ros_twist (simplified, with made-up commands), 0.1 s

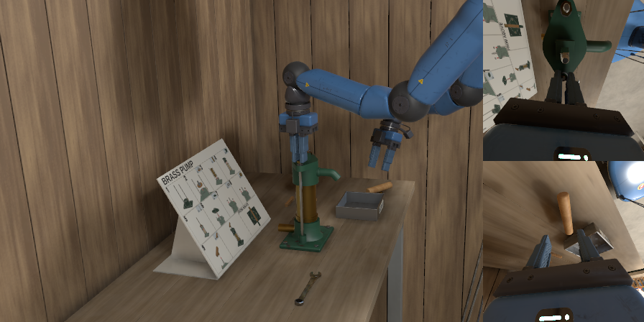R 459 -438 883, 21 31 -92, -82 57 0, 51. L 593 46 1043, 0 0 -100, -99 14 0, 12. Base. Camera 126 1576 1497, 37 -89 -27, -93 -37 -6

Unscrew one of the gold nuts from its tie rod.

right_twist: {linear: {x: 0.000, y: 0.000, z: 0.000}, angular: {x: 0.00, y: 0.00, z: 0.00}}
right_gripper: {position: 0.051}
left_twist: {linear: {x: -0.001, y: 0.000, z: 0.000}, angular: {x: 0.00, y: -0.05, z: 2.17}}
left_gripper: {position: 0.009}
cmd_vel: {linear: {x: 0.000, y: 0.000}, angular: {z: 0.00}}
